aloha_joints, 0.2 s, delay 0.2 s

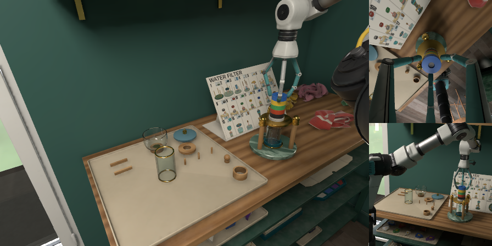R joints 43 140 -82 94 -54 64 -15, 86 -714 237, 0 0 -100, -81 59 0, 59, tips 0 -34 199, 32 19 199, -31 19 199. Torso joints 391. Base. Camera 225 164 575, 23 -85 -47, -97 -23 -6
[0.748, 2.439, -1.431, 1.647, -0.934, 1.123, -0.267, 0.34, 0.000, -0.034, 0.199, 0.032, 0.019, 0.199, -0.031, 0.019, 0.199, 0.391, 0.000, 0.000, 0.000]

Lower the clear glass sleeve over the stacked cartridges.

[0.745, 2.447, -1.418, 1.644, -0.928, 1.136, -0.269, 0.38, 0.000, -0.041, 0.199, 0.036, 0.021, 0.199, -0.036, 0.021, 0.199, 0.391, 0.000, 0.000, 0.000]
